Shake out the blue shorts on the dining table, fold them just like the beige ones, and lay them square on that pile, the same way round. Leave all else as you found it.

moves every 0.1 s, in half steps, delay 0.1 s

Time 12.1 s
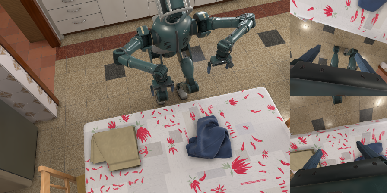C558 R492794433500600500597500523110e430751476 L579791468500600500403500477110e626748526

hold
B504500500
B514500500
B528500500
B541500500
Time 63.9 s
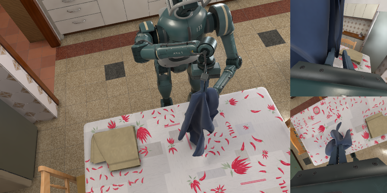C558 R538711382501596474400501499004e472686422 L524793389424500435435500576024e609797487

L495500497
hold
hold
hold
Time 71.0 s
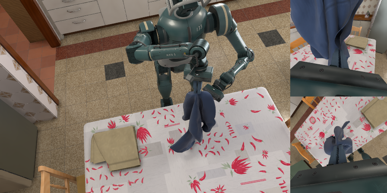C558 R531712381501597474405509531004e465686422 L545780398430527434440526575003e627788491

R481502497500524493500e481498504 L547464516497500472500
R481504497500526493500e482496505 L545462515498500470500
R481504497500526493500e482500503 L546460513499500468500
R482504498500526493500e483502501 L545458512499500468500
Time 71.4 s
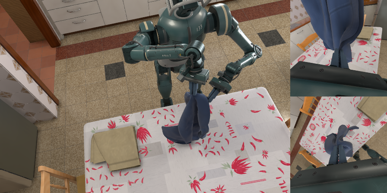C558 R526712380501596474414514549004e461686422 L555772402438541433447540574003e635781490

R482504498500528493500e482502503 L541456510499498468500
R481504497500528493500e482502503 L541454507499498468500
R479504499502528494500e482504503 L541452503499500468500
R481506497503526492500e482502503 L540452500497500467500
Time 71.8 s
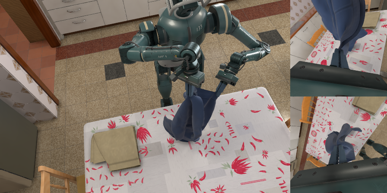C558 R522714379501596473427519566004e457687423 L565762404450554432457553574003e642770484

R482508498500526493500 L540452497497498467500
R482508498500526493500 L538452493498498470500
R484506499500526493500 L538450489497500472500
R485508497500524493500 L536450488498500473500
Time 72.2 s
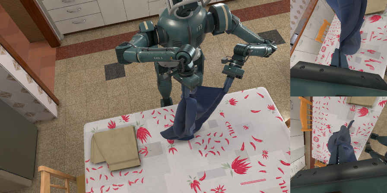C558 R518716379501597474443522579004e453688423 L573751403464563431471562573003e645758477

R487508499499522494500 L533452486498498473500
R487508499500522496500 L530454483498498473500
R486508500502522494500 L530454483497498475500
R487508499502520494500 L527456484498498477500
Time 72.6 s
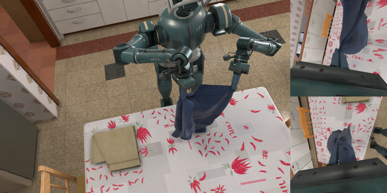C558 R515717378501596474458524588004e450689423 L581740399478569430484568572003e645748470

R488508500500518496500 L524456482498498477500
R488508500499518497500 L524456482499498480500
R488508500500518496500e488498507 L521458482499500480500
R489508498500518496500 L519460481499500480500
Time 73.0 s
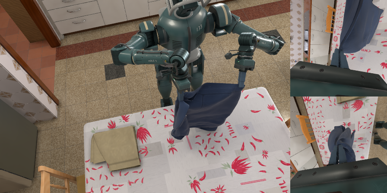C558 R513720378501597474472525593004e447690424 L586730396490571430495570571003e643739465

R491506499500516496500 L518462483497498482500
L511478490
L505492496499500497500
hold
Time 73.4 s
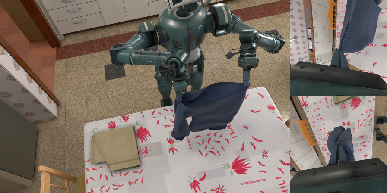C558 R511721378501597474481526595004e445690424 L589724393498571429502571571003e641732462

hold
L499500502
hold
hold
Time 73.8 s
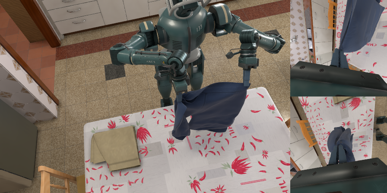C558 R511721378501597474481525595004e445690424 L589724393498571429502571571003e641732461

hold
hold
hold
hold
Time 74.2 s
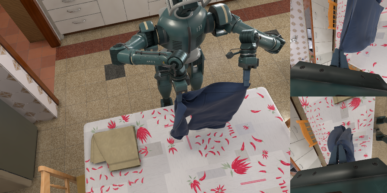C558 R511721378501597474481525595004e445690424 L589724393498571429502571571003e641732462

hold
hold
hold
hold
